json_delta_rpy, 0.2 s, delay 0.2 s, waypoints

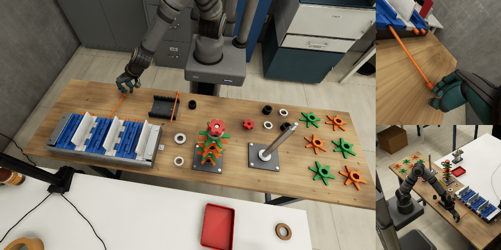R 312 -341 15, 0 0 -100, -1 -100 0, 14, tips 13 26 104, 18 52 105, 3 52 105. Base. Camera 818 16 652, -50 -8 -86, -15 99 0

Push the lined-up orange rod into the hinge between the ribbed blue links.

{"arm": {"position": {"x": 6.8, "y": -1.9, "z": -0.9}, "rotation": {"roll": 0.0, "pitch": 0.0, "yaw": 0.4}, "thumb": {"thumb_x": 0.1, "thumb_y": 0.1, "thumb_z": 0.7}, "index": {"index_x": 0.0, "index_y": 0.2, "index_z": 0.1}, "middle": {"middle_x": 0.1, "middle_y": -0.8, "middle_z": 0.1}}, "base": {"forward": 0.2, "left": -0.7, "turn_left": 0.0}}
